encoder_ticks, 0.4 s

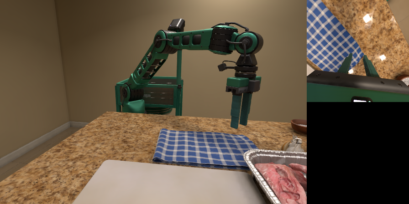R joints -49 43 -4 55 -14 81 15, 758 498 968, 0 0 -100, -71 71 0, 44. Camera 1426 323 1207, -95 -20 -25, -20 98 0
1492,2542,1999,2677,1885,2965,2217,44

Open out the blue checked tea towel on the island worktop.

1496,2548,1982,2715,1880,2921,2205,44
